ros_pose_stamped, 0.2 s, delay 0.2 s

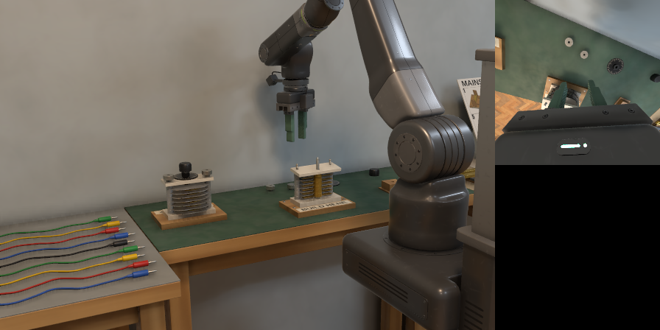R 597 1 164, -1 0 -100, 43 -90 0, 40. Base. Camera -826 749 494, 89 -38 -25, -40 -92 -3
pose: {position: {x: 0.5973, y: 0.0009, z: 0.1637}, orientation: {x: -0.976, y: -0.218, z: 0.003, w: 0.001}}
gripper: {position: 0.0405}
base: {forward: 0.0000, left: 0.0000, turn_left: 0.000}

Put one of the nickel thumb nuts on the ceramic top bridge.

pose: {position: {x: 0.6389, y: -0.0048, z: 0.1003}, orientation: {x: -1.000, y: -0.022, z: 0.001, w: 0.001}}
